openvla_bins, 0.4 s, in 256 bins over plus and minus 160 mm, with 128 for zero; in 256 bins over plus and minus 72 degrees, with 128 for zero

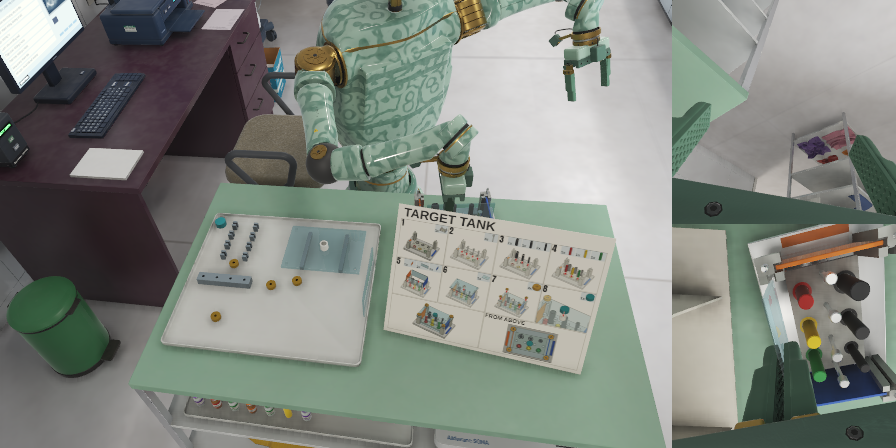R 264 -39 1240, 8 68 73, 3 -73 68, 3. L 667 -356 1391, 26 86 43, 87 -40 29, 110. Base. Camera 1056, -8 -68 -73

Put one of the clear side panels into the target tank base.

127 133 133 128 128 128 0 128 128 128 128 128 128 255 128 128 128
